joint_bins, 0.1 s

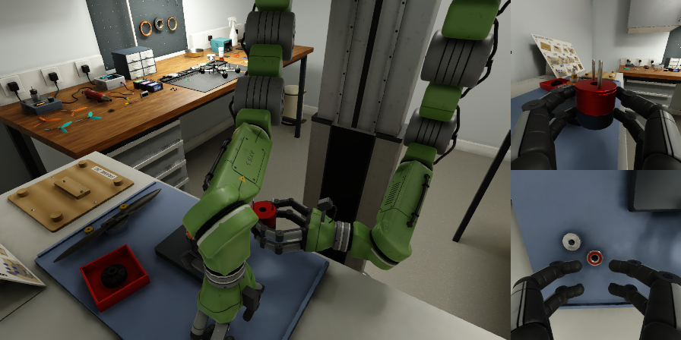R joints -24 34 10 45 145 108 -12, 575 19 34, -1 -1 -100, -100 -1 1, 34, tips 19 -25 131, 18 25 131, -18 25 130, -18 -25 130. L joints 0 -12 -8 90 122 -88 4, 370 -41 90, 29 -96 0, -96 -29 0, 50, tips 19 32 146, 18 -34 146, -18 -34 146, -18 33 145. Torso joints 830. Base. Camera 784 212 549, -69 -46 -56, -56 83 0

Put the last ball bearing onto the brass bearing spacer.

128 128 128 128 128 128 128 69 128 128 128 128 128 128 128 128 128 128 128 128 128 128 128 128 128 128 128 72 128 128 128 128 128 128 128 128 128 128 128 128 128 128 128 128
